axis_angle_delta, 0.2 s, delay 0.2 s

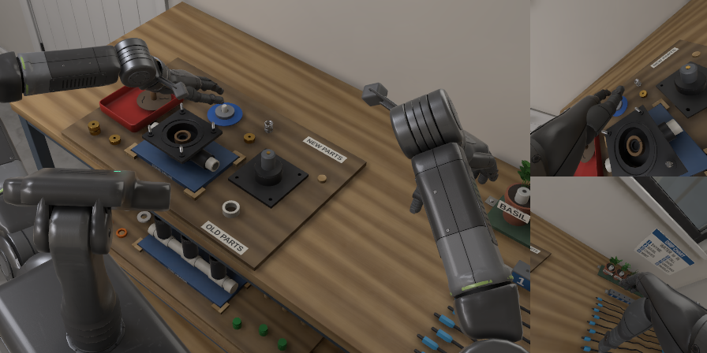R 543 -99 330, 0 0 -100, 100 0 0, 96, tips 15 -12 123, 21 106 124, 4 106 125, -13 107 122, -28 104 102. L 470 489 114, 0 0 -100, -98 -17 0, 31, tips 64 -97 78, 25 -139 102, 4 -147 108, -18 -131 110, -40 -107 98. Base. Camera -89 -452 1061, 44 53 -72, 77 -64 0

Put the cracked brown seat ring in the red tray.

right position: 0.0 0.0 0.0
left position: 0.0 0.0 0.0; gripper: 0.0; thumb: -1.7 2.5 1.1; index: -0.8 6.9 2.6; middle: 0.1 8.4 0.0; ring: 0.5 5.8 0.2; little: 0.6 2.8 0.3
base: 0.0 0.0 0.0
